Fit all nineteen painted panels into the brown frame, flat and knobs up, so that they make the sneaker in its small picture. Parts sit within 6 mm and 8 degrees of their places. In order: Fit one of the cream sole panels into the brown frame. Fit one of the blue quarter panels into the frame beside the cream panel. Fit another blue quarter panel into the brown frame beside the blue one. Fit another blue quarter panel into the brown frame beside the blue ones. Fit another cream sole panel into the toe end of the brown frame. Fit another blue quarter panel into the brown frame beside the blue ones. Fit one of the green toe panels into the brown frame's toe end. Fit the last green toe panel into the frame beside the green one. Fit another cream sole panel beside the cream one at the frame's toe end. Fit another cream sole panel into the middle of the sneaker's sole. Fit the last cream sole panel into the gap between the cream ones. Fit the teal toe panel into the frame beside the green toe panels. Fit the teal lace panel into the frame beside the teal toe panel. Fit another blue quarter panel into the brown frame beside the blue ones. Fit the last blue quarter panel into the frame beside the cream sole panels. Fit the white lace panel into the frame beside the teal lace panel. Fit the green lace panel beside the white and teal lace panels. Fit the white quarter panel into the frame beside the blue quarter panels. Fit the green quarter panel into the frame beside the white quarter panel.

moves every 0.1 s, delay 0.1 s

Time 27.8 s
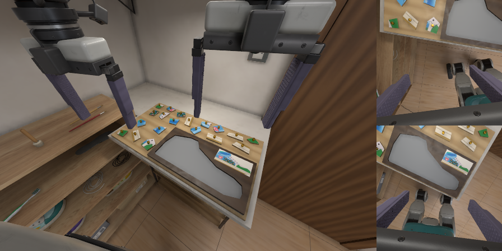C542 R518540303500600500597500476128e581486263 L445550312500600500597500476128e386485267

hold
B500500503
B500500512
B500500525
R499500500 L499500500 B500500537
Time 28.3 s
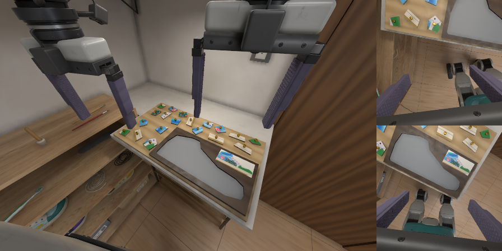C542 R518540303500600500597500476128e581486263 L445550312500600500597500476128e386485268

B500500548
R499500500 B500500557
L499500499 B500500564
R499500500 B500500570
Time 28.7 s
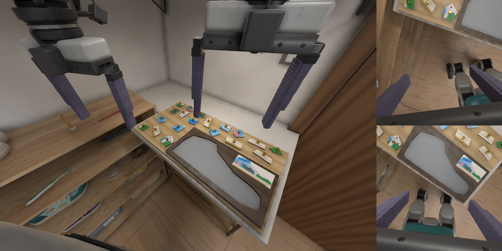C542 R518540303500600500597500476128e582486261 L445550312500600500597500476128e387485269

B500500574
B500500575
B500500575
L500500500 B500500572
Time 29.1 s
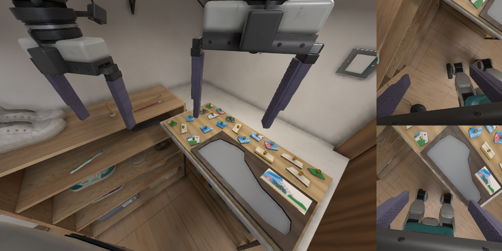C542 R518540303500600500597500476128e581486264 L445550312500600500597500477128e385485266

B500500568
B500500561
B500500553
B500500543
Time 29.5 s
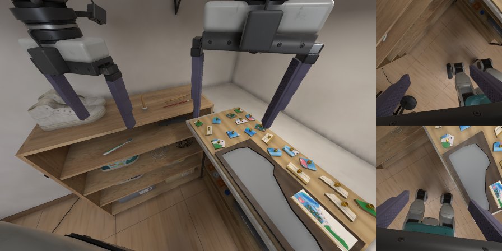C542 R518540303500600500597500476128e582486262 L445550312500600500597500476128e386485269

R501500500 B500500532
L501500501 B500500519
B501500508
R501500500 L502500500 B509500501
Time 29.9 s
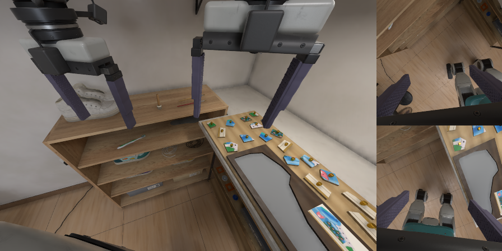C542 R518540303500600500597500476128e581486263 L445550312500600500597500476128e386485267

L501500500 B523500499
B539500499
B549500500
B553500500
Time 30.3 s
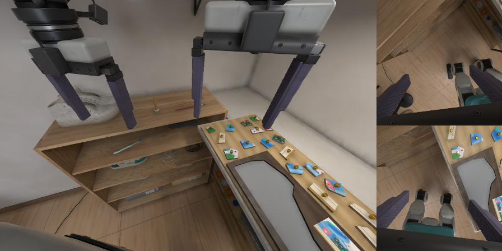C542 R518540303500600500597500476128e581486261 L445550312500600500597500476128e385485264

B550500500
B541500500
B527500500
B511500500
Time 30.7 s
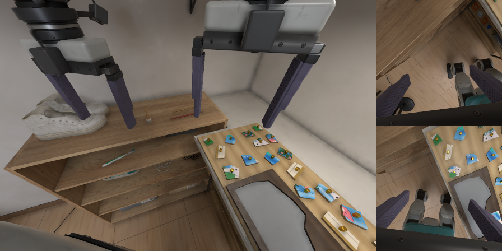C543 R518540303500600500597500476128e581485263 L445550312500600500597500477128e385485266

B500500495
B497500485
B499500473
R502501502 L502500502 B500500462
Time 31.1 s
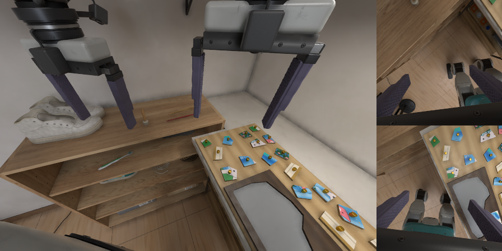C542 R518540303500600500597500476128e581486265 L445550312500600500597500476128e385485266

B501500453
R501500499 B501500445
B501500438
B500500432
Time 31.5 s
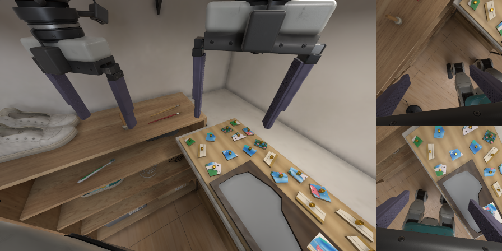C542 R519540303500600500597500476128e580486266 L445550313500600500597500476128e385484264

B500500427
L501500500 B500500424
B500500422
R501500500 B500500423
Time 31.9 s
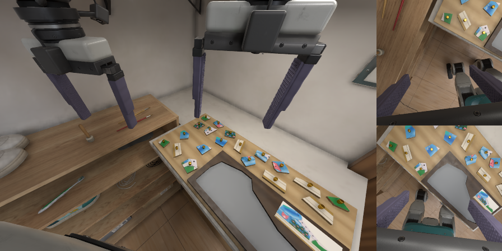C542 R519540303500600500597500476128e580486266 L446550313500600500597500476128e384484264

B500500425
B500500428
B500500433
R499500500 B500500439
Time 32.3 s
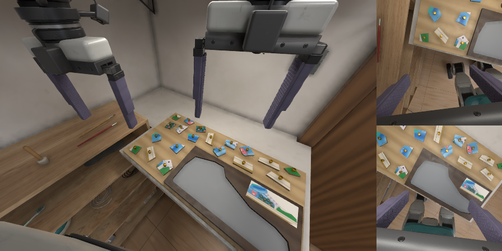C542 R519540303500600500597500476128e582486263 L446550313500600500597500476128e386484267

B500500447
L499500500 B500500456
B500500466
B500500476
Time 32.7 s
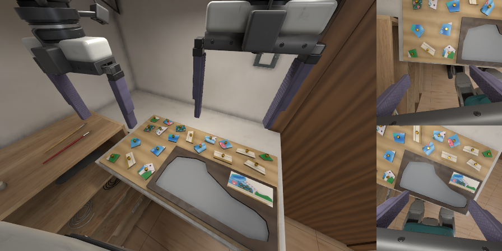C542 R519540303500600500597500476128e581486263 L446550313500600500597500476128e386484267

R499500500 L499500499 B500500486
hold
hold
hold
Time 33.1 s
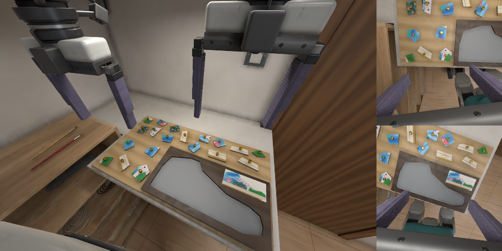C542 R518540303500600500597500476128e581486263 L445550312500600500597500476128e386485267

hold
L500500500
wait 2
R502504501499504500460
R505509503499509500460
